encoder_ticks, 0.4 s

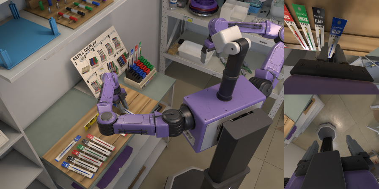R joints 151 50 58 118 -15 -110 93, 383 -182 297, 0 0 -100, 0 -100 0, 94. L joints 82 67 90 93 65 120 12, 442 340 58, -37 -19 -91, 45 -89 0, 24. Torso joints 757. Base. Camera -520 662 1265, 62 -28 -73, -43 -90 -1
3762,2619,2710,3395,1880,797,3106,94,2976,2808,3074,3109,2785,3418,2187,24,757,0,0,2048

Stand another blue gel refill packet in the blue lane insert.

3759,2621,2712,3396,1877,797,3107,94,3019,2761,3127,3191,2686,3371,2350,15,758,0,0,2048
